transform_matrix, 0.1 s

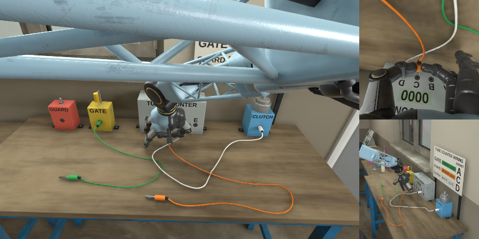R 717 197 854, 36 22 -91, -67 74 -8, 7, tips 0 -16 159, 30 95 177, 0 14 160, -30 94 176. Base. Camera 237 -231 1342, 65 53 -54, 65 -76 4
matrix: -0.654 -0.667 0.356 0.717 -0.636 0.740 0.219 0.197 -0.410 -0.083 -0.908 0.854; gripper: 0.007; thumb: 0.000 -0.016 0.159; index: 0.030 0.095 0.177; middle: 0.000 0.014 0.160; ring: -0.030 0.094 0.176
base: 0.000 0.000 0.000

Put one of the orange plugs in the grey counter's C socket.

matrix: -0.652 -0.668 0.359 0.716 -0.637 0.739 0.218 0.197 -0.411 -0.086 -0.908 0.854; gripper: 0.000; thumb: 0.000 -0.001 0.149; index: 0.030 0.093 0.177; middle: 0.000 -0.010 0.144; ring: -0.030 0.091 0.178
